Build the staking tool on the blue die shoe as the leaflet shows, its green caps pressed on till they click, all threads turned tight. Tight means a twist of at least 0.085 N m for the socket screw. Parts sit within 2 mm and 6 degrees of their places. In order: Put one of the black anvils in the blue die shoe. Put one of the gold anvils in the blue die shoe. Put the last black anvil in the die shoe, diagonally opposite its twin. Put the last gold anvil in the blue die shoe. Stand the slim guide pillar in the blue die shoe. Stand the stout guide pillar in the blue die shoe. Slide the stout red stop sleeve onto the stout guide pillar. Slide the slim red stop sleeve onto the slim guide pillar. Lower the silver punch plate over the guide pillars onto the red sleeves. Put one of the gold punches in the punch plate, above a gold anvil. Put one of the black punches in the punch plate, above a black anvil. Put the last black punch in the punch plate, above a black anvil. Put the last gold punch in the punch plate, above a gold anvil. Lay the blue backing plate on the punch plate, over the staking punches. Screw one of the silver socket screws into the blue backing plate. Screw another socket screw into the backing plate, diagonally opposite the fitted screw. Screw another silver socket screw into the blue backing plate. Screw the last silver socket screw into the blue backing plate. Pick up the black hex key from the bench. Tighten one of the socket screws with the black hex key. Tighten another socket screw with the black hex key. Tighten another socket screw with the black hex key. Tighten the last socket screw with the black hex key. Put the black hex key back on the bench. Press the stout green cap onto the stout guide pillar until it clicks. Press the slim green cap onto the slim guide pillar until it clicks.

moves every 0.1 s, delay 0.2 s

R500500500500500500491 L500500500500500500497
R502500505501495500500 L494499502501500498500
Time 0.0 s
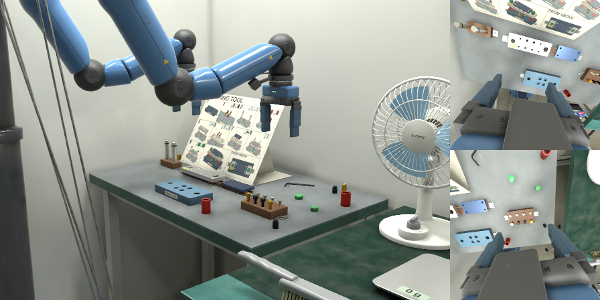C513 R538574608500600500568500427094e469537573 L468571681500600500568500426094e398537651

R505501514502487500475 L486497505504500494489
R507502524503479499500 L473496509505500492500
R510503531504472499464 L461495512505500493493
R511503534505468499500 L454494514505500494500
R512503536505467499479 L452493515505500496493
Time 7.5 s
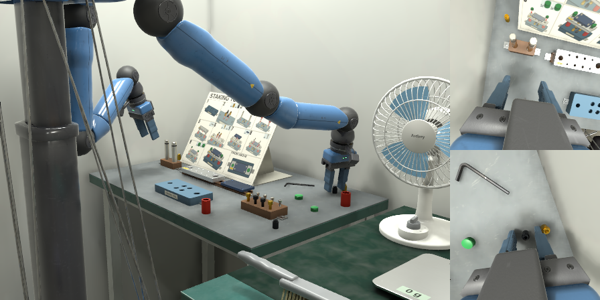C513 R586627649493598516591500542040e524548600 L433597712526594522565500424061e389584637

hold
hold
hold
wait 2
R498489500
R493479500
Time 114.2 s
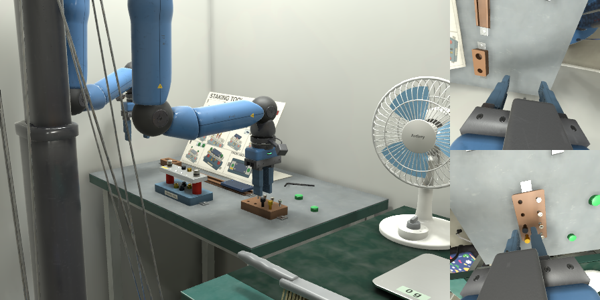C513 R526615600500600500576499565026e457553559 L422598704500600500423500436063e387552634

R500505500500501501500
R500511499
R500513499
R500511499
R500506500
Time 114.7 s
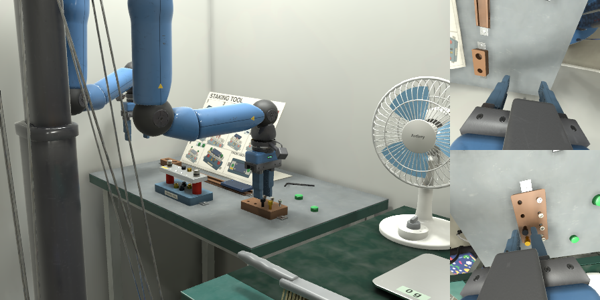C513 R526617600500600500577500564026e458553559 L422598704500600500423500436063e387552634

hold
R500500500
R500500500500500500475
hold
hold
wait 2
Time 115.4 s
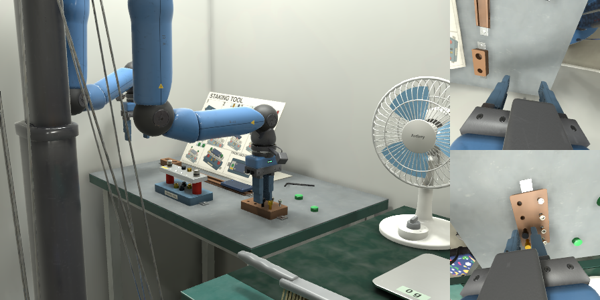C513 R526620600500600500577500564026e458553560 L422598704500600500423500436063e387552634

hold
hold
hold
R500492500
R500485500
R500480500
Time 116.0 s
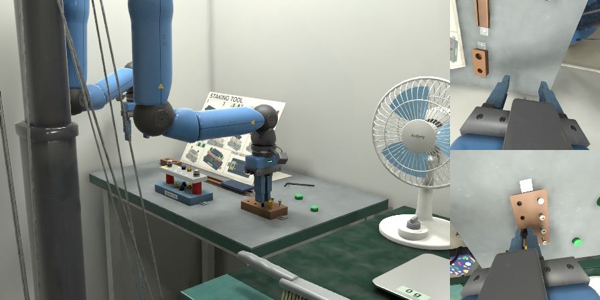C513 R526620600500600500577500564013e458553560 L422598704500600500423500436063e387552634

R497476501
R487473508
R476473516
R466478522
R459484525
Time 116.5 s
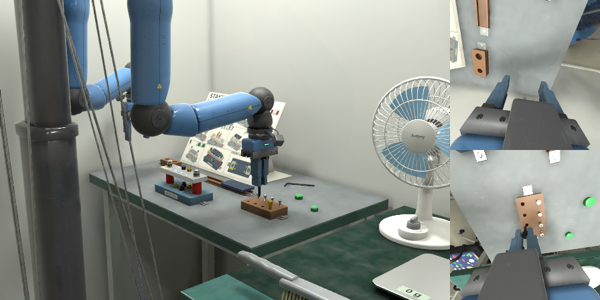C513 R522607603500600500577500564013e456553558 L422598704500600500423500436063e387552634

R456486527
R456486528
R457486528
R457486528
R457486528
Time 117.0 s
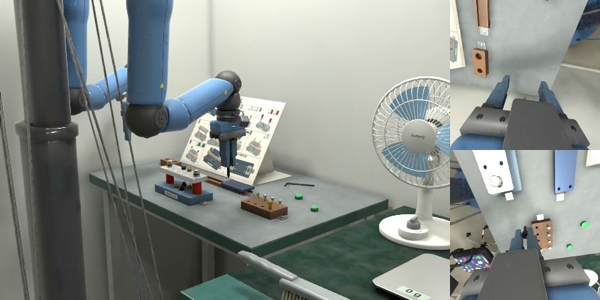C513 R500598617501600500577499564013e455552552 L422598704500600500423500436063e387552634

R457486528
R456486528
R457488528
R463502524
R472516518
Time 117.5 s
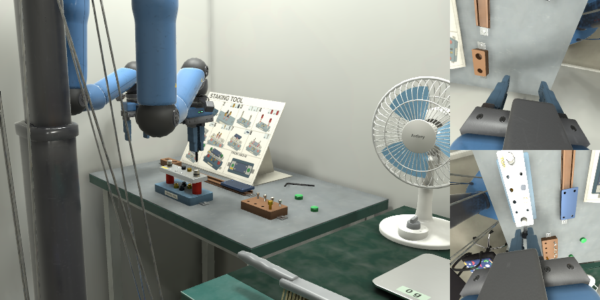C513 R476590632501600500577499564013e461553555 L422598704500600500423500436063e387552634

R485523510
R495523503
R499515500
R500505500
hold
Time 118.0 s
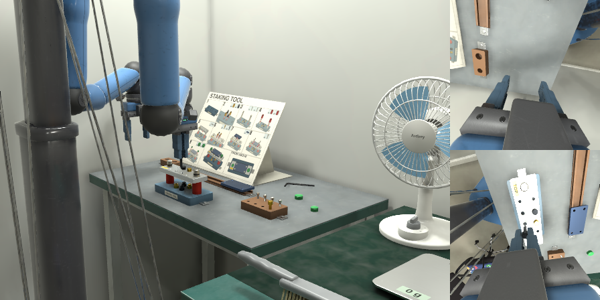C513 R466598638500600500577500564013e462553560 L422598704500600500423500436063e387552634

hold
R500501500
R500503500
R500505500
R500505500
R500505500
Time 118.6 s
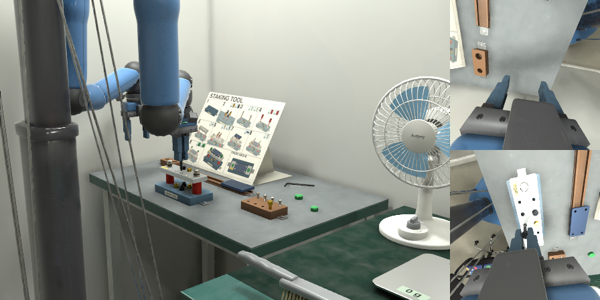C513 R466600638500600500577500564013e462553559 L422598704500600500423500436063e387552634

R500505500
R500505500
R500505500
R500505500
R500505500
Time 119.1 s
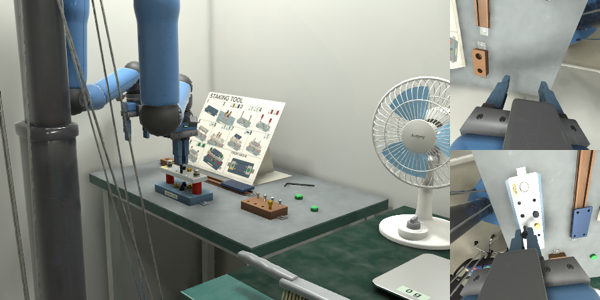C513 R466603638500600500577500564013e462553559 L422598704500600500423500436063e387552634

R500504500
R500505500
R500505500
R500505500
R500505500
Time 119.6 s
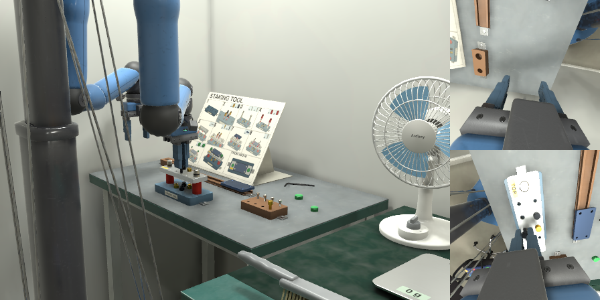C513 R466606638500600500577500564013e462553559 L422598704500600500423500436063e387552634

R500505500
R500505500
R500505500
R500503500
hold
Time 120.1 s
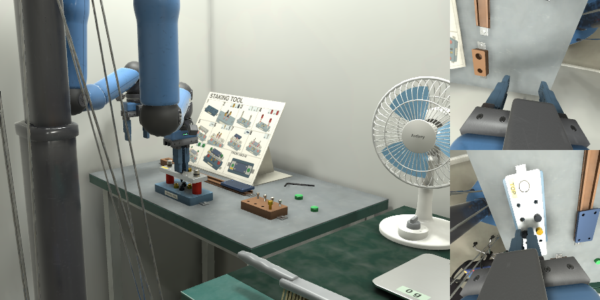C513 R466609638500600500577500564013e462553558 L422598704500600500423500436063e387552634

hold
R500500500500500500510
R500500500500500500505
hold
hold
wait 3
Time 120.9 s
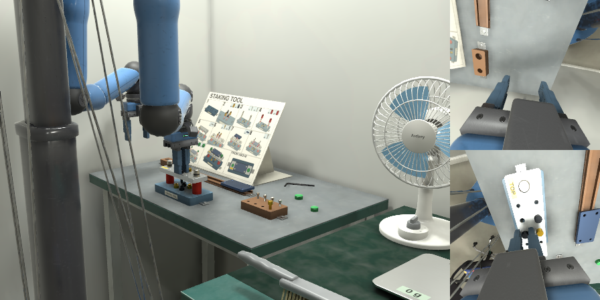C513 R466610638500600500577500564016e462553558 L422598704500600500423500436063e387552634

hold
R499490500
R502480499
R513477492
R525481483500500500504
R535491475
R542500471499500500505
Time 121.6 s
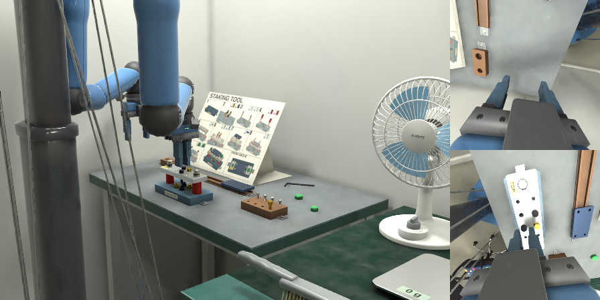C513 R469603637500600500577500564018e462553558 L422598704500600500423500436063e387552634

R545504469
R545505469
R545505470
R545505470500500498503
R545505469
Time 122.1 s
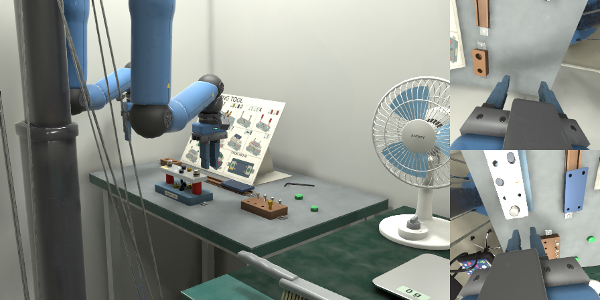C513 R491602622499600500577501564023e456552550 L422598704500600500423500436063e387552634

R546505469
R546505470
R545505470
R543509471
R538515475
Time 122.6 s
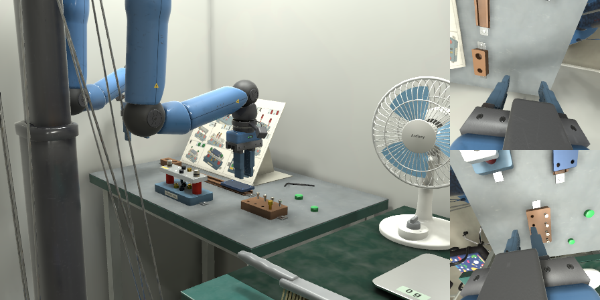C513 R516605605499600501577500564026e453552555 L422598704500600500423500436063e387552634

R523521485
R508522495
R501514499
R500505500
hold
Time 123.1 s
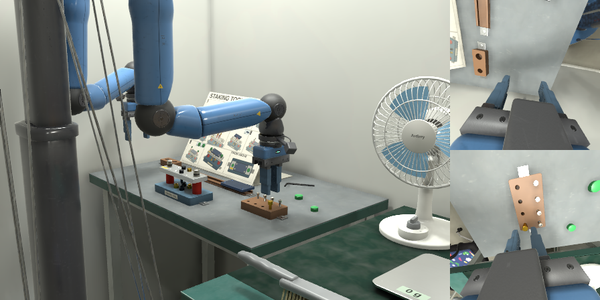C513 R531613595500600501577500564026e459553560 L422598704500600500423500436063e387552634

hold
hold
R500505500
R500511500
R500512500
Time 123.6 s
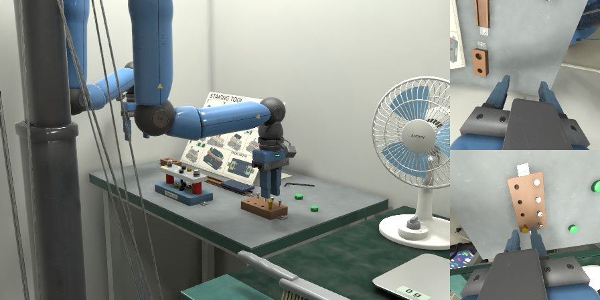C513 R531615595500600500577500564026e458553560 L422598704500600500423500436063e387552634

R500511500
R500507500
hold
hold
R500499500500499500475
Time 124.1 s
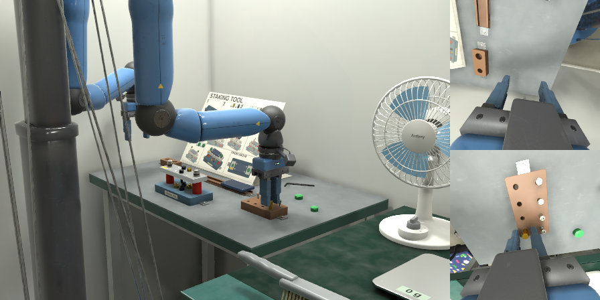C513 R531620595500600500577500564026e459553561 L422598704500600500423500436063e387552634

hold
R500500500
hold
hold
hold
hold
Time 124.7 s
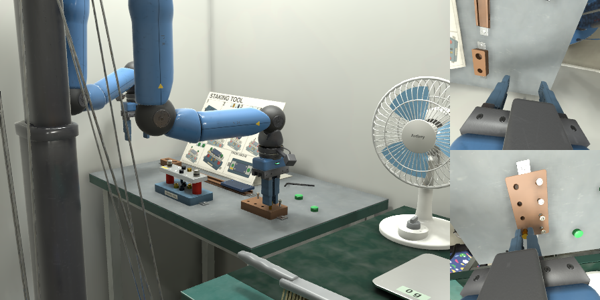C513 R531620595500600500576500565013e459553561 L422598704500600500423500436063e387552634

hold
R500493500
R500484500
R500478500
R498475501
R486474509
R473475519
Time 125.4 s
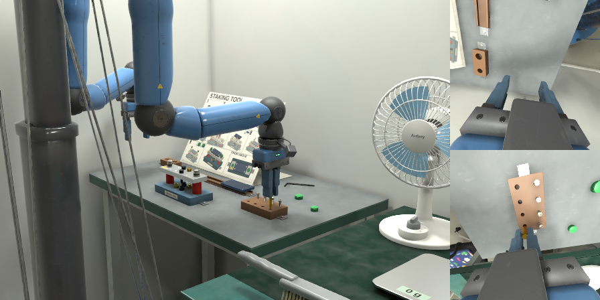C513 R531613595501600500576499565013e458553560 L422598704500600500423500436063e387552634

R464480525
R459485529500500501500
R457488531
R457489531
R457489530
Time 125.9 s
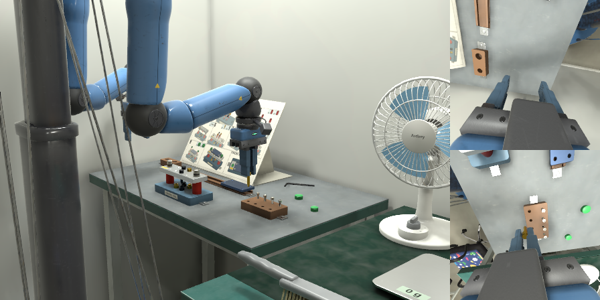C513 R514602607501600499576500565013e454552556 L422598704500600500423500436063e387552634

R457488531
R457488531
R457488531
R456488531
R456488531
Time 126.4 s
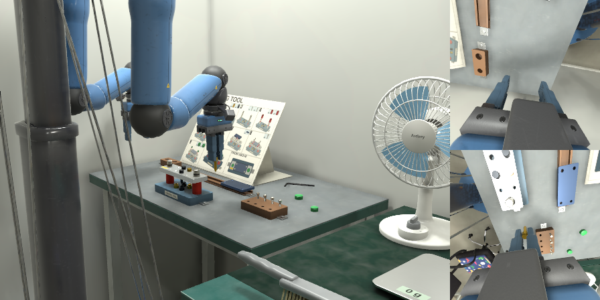C513 R490595623501600500576500565013e457552552 L422598704500600500423500436063e387552634

R457488532
R458490531
R463502527
R471516521
R484524511
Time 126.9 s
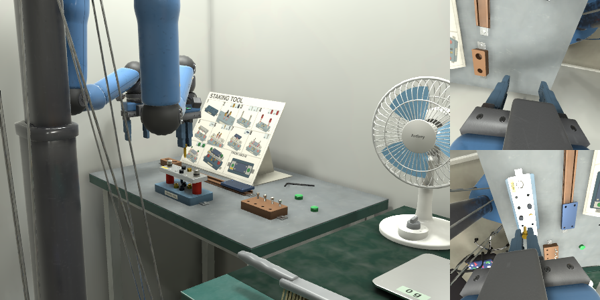C513 R467590640501600500576500565013e462553562 L422598704500600500423500436063e387552634

R495524503
R500515500
hold
hold
hold
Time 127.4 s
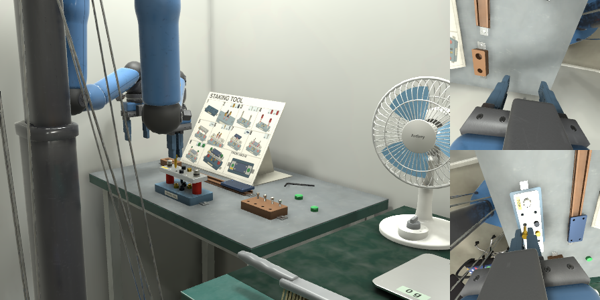C513 R462599644500600500576500565013e462553565 L422598704500600500423500436063e387552634

hold
R499502500
R500504500
R500505500
R500505500
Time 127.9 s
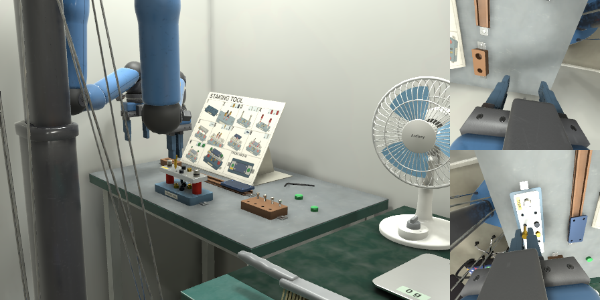C513 R461600644500600500576500565013e462553565 L422598704500600500423500436063e387552634

R500505500
R500505500
R500505500
R500505500
R500505500
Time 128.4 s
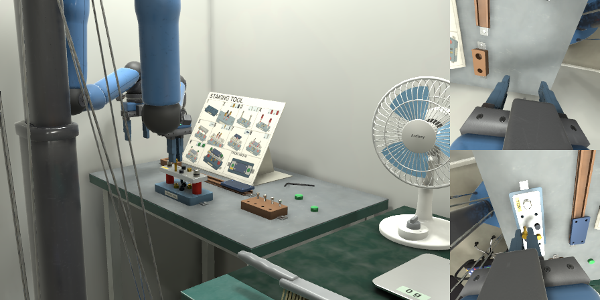C513 R461603644500600500576500565013e462553565 L422598704500600500423500436063e387552634

R500505500
R500505500
R500505500
R499505500
R500505500
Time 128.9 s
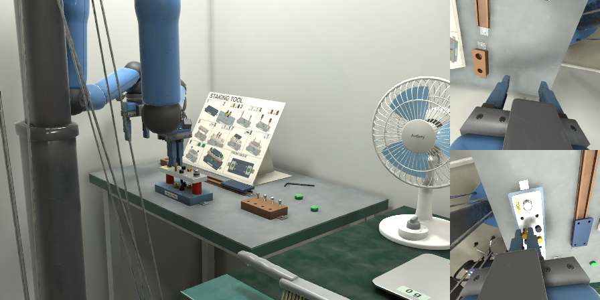C513 R462606644500600500576500565013e462553565 L422598704500600500423500436063e387552634

R500505500
R500505500
R500505500
R500504500
R500502500
